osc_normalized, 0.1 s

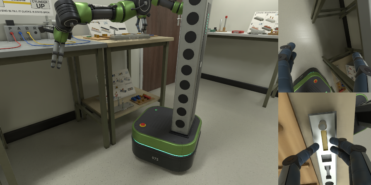R 330 -174 914, 0 3 -100, -91 41 1, 24, tips 0 -21 146, 12 19 146, -12 20 147. L 387 587 823, 44 6 -90, 72 -62 31, 126, tips 0 75 145, 12 -74 147, -12 -74 147. Base. Camera -309 1108 974, 42 -82 -39, -89 -46 1

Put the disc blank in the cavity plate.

[0.022, -0.070, 0.099, 0.001, -0.002, -0.102, 0.50, 0.000, 0.000, 0.000, 0.000, 0.000, 0.000, 0.000, 0.000, 0.000, 0.000, 0.000, 0.000, 0.000, 0.000, 0.000, -1.00, 0.000, 0.000, 0.000, 0.000, 0.000, 0.000, 0.000, 0.000, 0.000, 0.000, 0.000, 0.000]
